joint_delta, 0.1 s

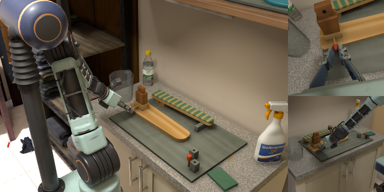R joints -90 26 -33 121 -63 28 117, 416 361 59, 70 1 -71, 1 -100 0, 17. Torso joints 276. Base. Camera -314 -647 865, 54 66 -51, 77 -64 -1

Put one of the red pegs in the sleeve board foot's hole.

R506503499496500496496483 B500500500
